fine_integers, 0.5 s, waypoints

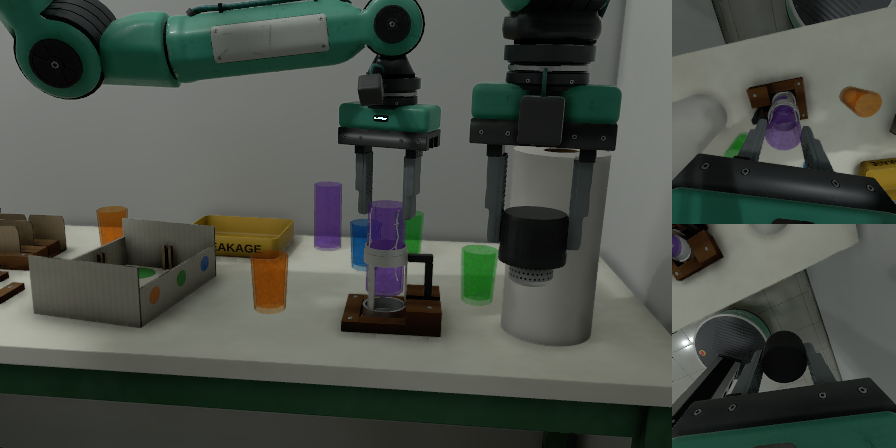R 482 -247 181, 0 0 -100, 50 -87 0, 53. L 558 5 146, 1 0 -100, -37 93 0, 46. Base. Camera -6 -561 326, 63 74 -25, 76 -65 1
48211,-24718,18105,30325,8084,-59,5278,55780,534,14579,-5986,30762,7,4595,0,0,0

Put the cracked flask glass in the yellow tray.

48204,-24722,18124,30329,8085,-50,4538,55822,501,21941,-6006,30781,19,4204,-5,-17,-2
